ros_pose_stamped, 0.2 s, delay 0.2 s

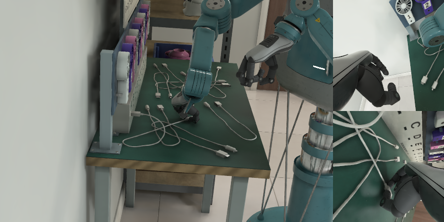R 442 -152 -1, -50 -11 -86, 21 -98 0, 0, tips 17 35 106, 18 58 107, 6 43 72. L 446 138 211, 0 0 -100, -100 0 0, 13, tips 18 -27 106, 17 -67 107, 6 -43 75. Base. Camera 1181 1011 605, -45 -80 -39, -88 46 6
right_pose: {position: {x: 0.4423, y: -0.1524, z: -0.0006}, orientation: {x: 0.958, y: 0.103, z: -0.266, w: 0.028}}
right_gripper: {position: 0.0000}
right_thumb: {thumb_x: 0.0174, thumb_y: 0.0355, thumb_z: 0.1059}
right_index: {index_x: 0.0185, index_y: 0.0576, index_z: 0.1071}
right_middle: {middle_x: 0.0063, middle_y: 0.0433, middle_z: 0.0716}
left_pose: {position: {x: 0.4455, y: 0.1380, z: 0.2105}, orientation: {x: -0.707, y: 0.707, z: 0.000, w: 0.000}}
left_gripper: {position: 0.0134}
left_thumb: {thumb_x: 0.0178, thumb_y: -0.0267, thumb_z: 0.1061}
left_index: {index_x: 0.0174, index_y: -0.0668, index_z: 0.1074}
left_middle: {middle_x: 0.0062, middle_y: -0.0434, middle_z: 0.0745}
base: {forward: 0.0000, left: 0.0000, turn_left: 0.000}

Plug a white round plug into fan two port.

right_pose: {position: {x: 0.4434, y: -0.1520, z: 0.0218}, orientation: {x: 0.955, y: 0.132, z: -0.265, w: 0.034}}
right_thumb: {thumb_x: 0.0192, thumb_y: 0.0497, thumb_z: 0.0977}
right_index: {index_x: 0.0215, index_y: 0.0434, index_z: 0.0989}
right_middle: {middle_x: 0.0063, middle_y: 0.0434, middle_z: 0.0667}
left_pose: {position: {x: 0.4459, y: 0.1380, z: 0.2104}, orientation: {x: -0.707, y: 0.707, z: 0.000, w: 0.000}}
left_thumb: {thumb_x: 0.0174, thumb_y: -0.0271, thumb_z: 0.1061}
left_middle: {middle_x: 0.0062, middle_y: -0.0437, middle_z: 0.0743}
